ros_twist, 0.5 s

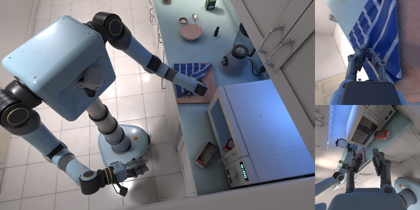R 454 -90 312, 48 80 -36, 29 -53 -79, 30. L 318 557 67, -56 53 -64, 75 -1 -66, 4. Camera 593 -163 1147, -28 36 -89, 81 59 -2

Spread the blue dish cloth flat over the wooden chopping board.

right_twist: {linear: {x: 0.000, y: 0.000, z: 0.000}, angular: {x: 0.00, y: 0.00, z: 0.00}}
right_gripper: {position: 0.030}
left_twist: {linear: {x: 0.097, y: 0.026, z: 0.050}, angular: {x: -0.07, y: -0.49, z: -0.43}}
left_gripper: {position: 0.006}
